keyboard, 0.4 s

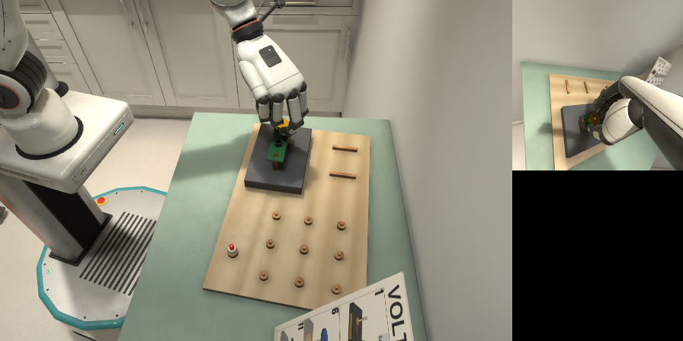R 28 560 614, -1 100 -1, 60 0 -80, 25, tips 21 44 176, 34 90 178, 9 90 178, -14 57 93, -30 56 84. Camera 670, -4 77 64, 100 5 0

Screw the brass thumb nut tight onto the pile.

> d4 e36 x16 thumb 1 8 -2 index -1 -2 -1 middle 0 -7 -2 ring 0 0 -4 little -1 0 -4
